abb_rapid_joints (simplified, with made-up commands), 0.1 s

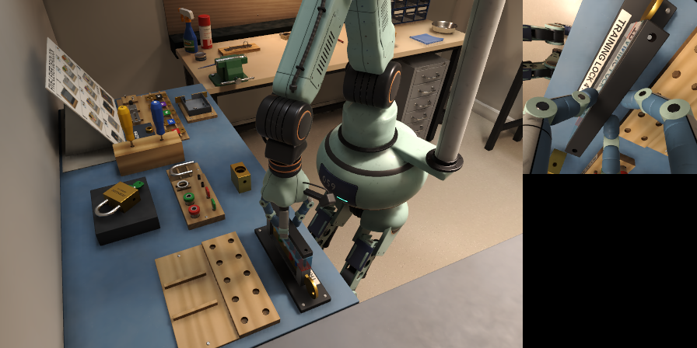R joints -19 15 115 -1 45 34, 381 139 115, -4 2 -100, 97 -25 -5, 26, tips 0 -22 147, 16 12 146, -17 12 146. Torso joints 269. Base. Camera 757 540 684, -48 -62 -62, -79 62 -1
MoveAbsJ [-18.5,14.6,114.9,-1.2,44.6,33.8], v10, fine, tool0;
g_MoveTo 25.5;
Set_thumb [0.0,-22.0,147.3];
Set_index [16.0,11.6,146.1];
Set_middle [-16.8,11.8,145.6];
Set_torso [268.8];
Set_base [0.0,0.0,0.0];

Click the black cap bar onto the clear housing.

MoveAbsJ [-18.5,14.6,115.0,-1.2,44.5,33.8], v10, fine, tool0;
g_MoveTo 22.9;
Set_thumb [0.0,-22.9,147.3];
Set_index [15.0,11.6,146.1];
Set_middle [-16.7,10.9,145.6];
Set_base [0.1,0.0,0.0];
